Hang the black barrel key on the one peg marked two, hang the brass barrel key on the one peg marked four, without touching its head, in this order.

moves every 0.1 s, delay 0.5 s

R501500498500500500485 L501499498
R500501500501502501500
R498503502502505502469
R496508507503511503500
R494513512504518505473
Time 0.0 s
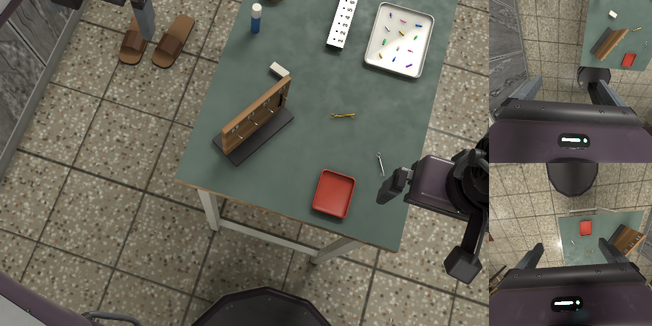C574 R567650276500600500405500532110e616559218 L464630333500600500595500467110e444562260

R491516516505523507500
R490519519506526508488
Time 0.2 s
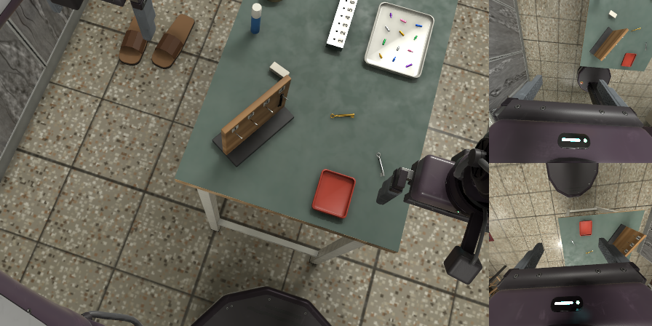C574 R567650276500600500405500532110e616559218 L464630333500600500595500467110e444562260

R488520520505528510500
R488520521505528511489
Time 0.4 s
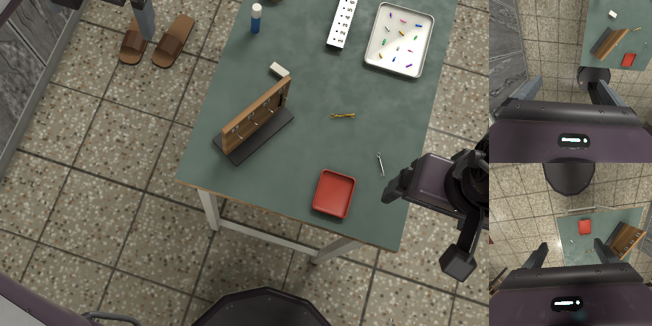C574 R566652277498600502407498538084e617560219 L464630333500600500595500467110e444562260

R488520521504527512500
R488521521503527513490
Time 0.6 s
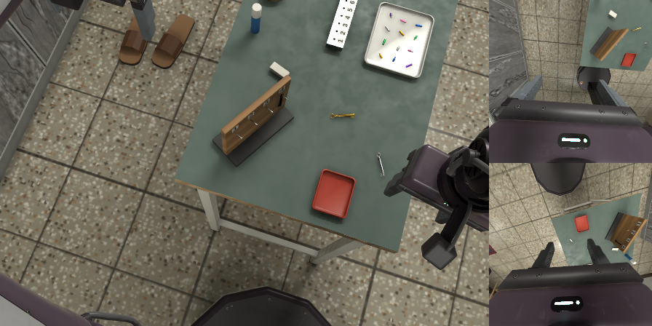C574 R565654279496600504412494548065e619562222 L464630333500600500595500467110e444562260

R488521521503527513500
R487521522502527514490e504522517
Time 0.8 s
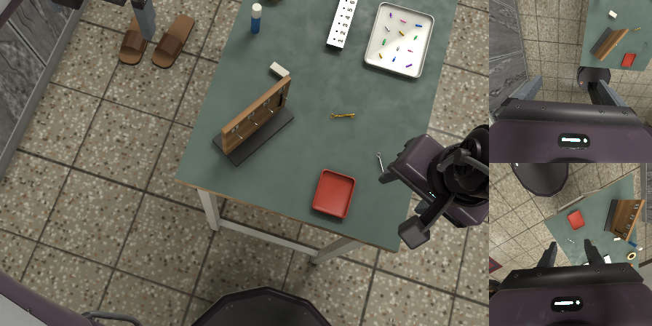C574 R562660285490599511428485568053e621566225 L464630333500600500595500467110e444562260

R486522523501526515500
R486523523501525515500
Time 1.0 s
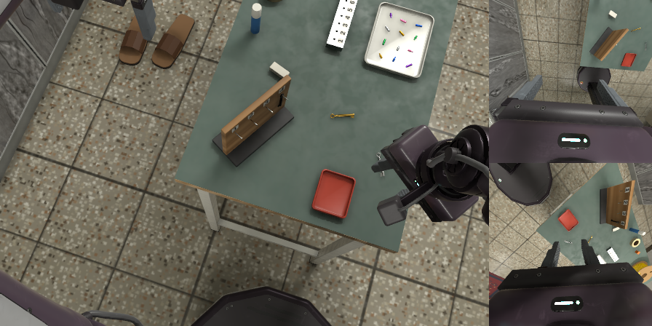C574 R559664290485597517446477581042e623570230 L464630333500600500595500467110e444562260

R486523523500525516500
R485523524500525517500
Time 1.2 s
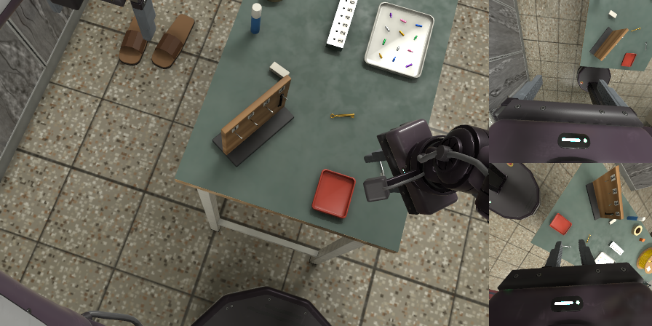C574 R557668294480596521461473588032e625576234 L464630333500600500595500467110e444562260

R485524525499524518500
R484526526498523519497
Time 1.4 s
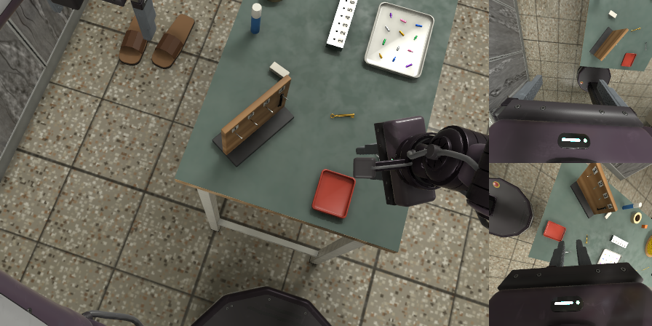C574 R553674301474592528489468594022e626580237 L464630333500600500595500467110e444562260

R481528528498523519497
R479530530497522519500
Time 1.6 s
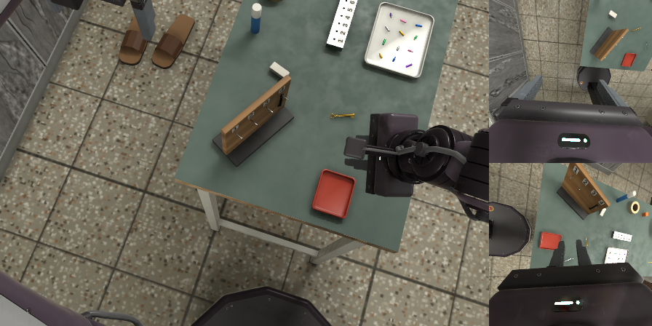C574 R550680306470589534511468594022e627586241 L464630333500600500595500467110e444562260

R479529529497518517500
R480527527498513514500
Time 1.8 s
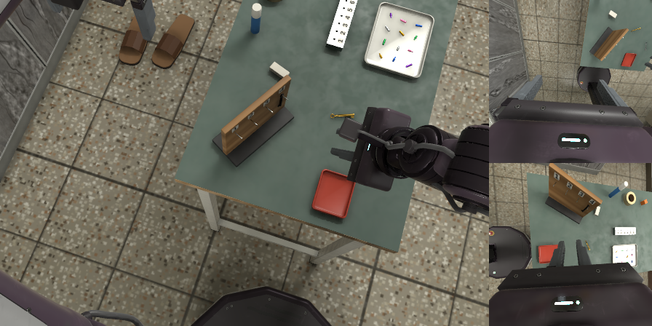C574 R546685312465585539533472590022e628594245 L464630333500600500595500467110e444562259

R484521521499508509500
R489514513500504504500
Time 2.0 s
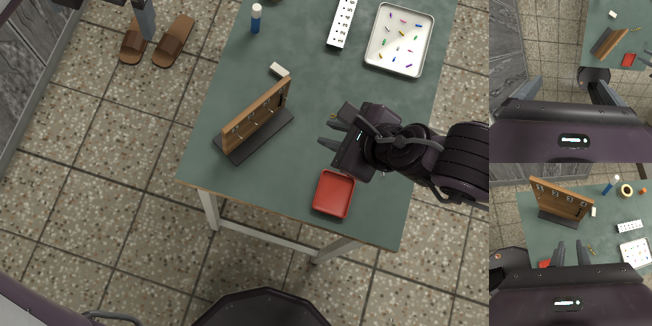C574 R543691318461581544552480583022e628602248 L464630333500600500595500467110e444562259

R494507506501502502500
hold
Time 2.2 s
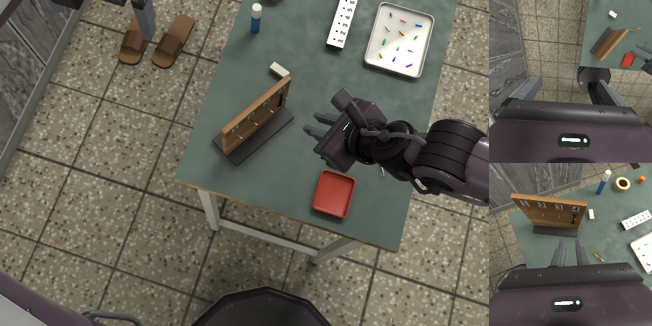C574 R538698325457576548567491574019e626611252 L464630333500600500595500467110e444562259

hold
hold
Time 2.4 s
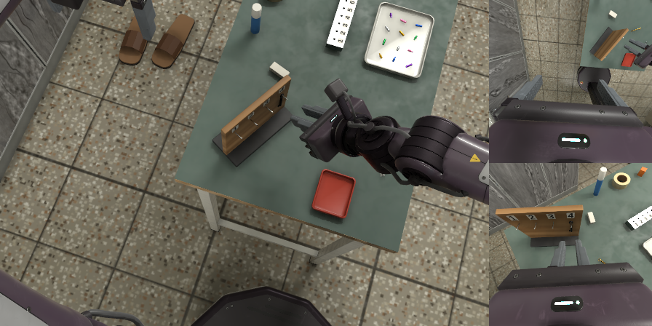C574 R534704331455573551574499568019e622620255 L464630333500600500595500467110e444562259

hold
hold
